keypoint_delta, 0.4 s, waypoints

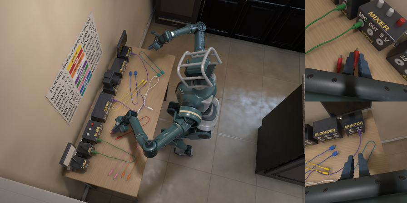R 4 1448 1218, -59 79 16, 26 0 97, 12. L -249 1591 571, -65 70 -30, -42 -1 91, 12. Base. Camera 2429, 2 89 45, 100 -2 0

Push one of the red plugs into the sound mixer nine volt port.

R501500499 L507476480496500535476500553 B501499500
